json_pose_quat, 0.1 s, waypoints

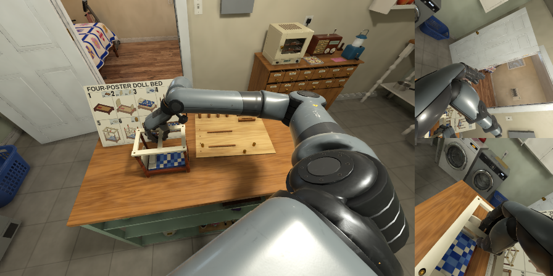R 551 -102 185, 2 1 -100, 38 92 1, 11, tips 17 33 123, 25 61 124, 6 60 124, -14 42 56. L 431 153 630, 67 -73 13, -71 -59 38, 96, tips 17 13 122, 29 -106 123, 6 -107 125, -18 -107 121. Base. Head -33 50. Camera 115 -42 660, 54 -35 -76, -54 -84 0
{"right": {"position": [0.551, -0.102, 0.185], "rotation": [0.008, 0.195, 0.981, 0.006], "gripper": 0.011, "thumb": [0.017, 0.033, 0.123], "index": [0.025, 0.061, 0.124], "middle": [0.006, 0.060, 0.124], "ring": [-0.014, 0.042, 0.056]}, "left": {"position": [0.431, 0.153, 0.630], "rotation": [0.431, 0.645, -0.139, 0.616], "gripper": 0.096, "thumb": [0.017, 0.013, 0.122], "index": [0.029, -0.106, 0.123], "middle": [0.006, -0.107, 0.125], "ring": [-0.018, -0.107, 0.121]}, "base": [0.000, 0.000, 0.000], "head": [-0.572, 0.868]}

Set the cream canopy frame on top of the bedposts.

{"right": {"position": [0.551, -0.102, 0.181], "rotation": [0.008, 0.196, 0.980, 0.004], "gripper": 0.000, "thumb": [0.019, 0.051, 0.118], "index": [0.024, 0.052, 0.122], "middle": [0.006, 0.050, 0.120], "ring": [-0.013, 0.042, 0.056]}, "base": [0.000, 0.000, 0.001], "head": [-0.569, 0.868]}
